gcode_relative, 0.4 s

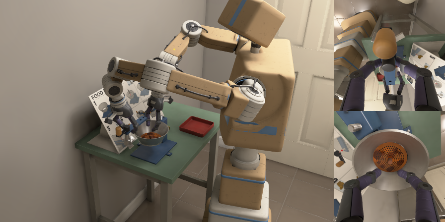R 432 -6 144, 17 17 -97, -71 71 0, 34, tips 0 -25 146, 0 25 146. L 464 186 235, -9 -33 -94, 96 -27 0, 21, tips 0 19 145, 0 -19 146. Base. Camera 19 1304 964, 22 -85 -48, -97 -25 1

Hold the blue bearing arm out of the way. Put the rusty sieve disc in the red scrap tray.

T1 G91 G1 X0.4 Y2.1 Z-26.5 A0.0 B0.0 C0.0 S34.2
T2 G91 G1 X0.0 Y0.0 Z0.0 A0.0 B0.0 C0.0 S6.6
